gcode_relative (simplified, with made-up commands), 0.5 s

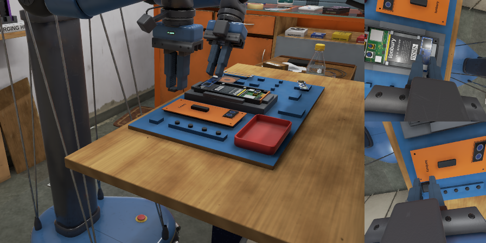R 408 -133 77, -1 0 -100, 100 0 -1, 17. L 426 25 70, 0 -53 -85, -100 0 0, 14. Base. Camera 771 -738 296, -45 79 -40, 86 50 2

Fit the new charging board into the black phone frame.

T1 G91 G1 X0.0 Y0.0 Z0.0 A0.0 B0.0 C0.0 S10.9
T2 G91 G1 X0.1 Y-1.5 Z-6.3 A1.5 B-0.1 C0.0 S7.8
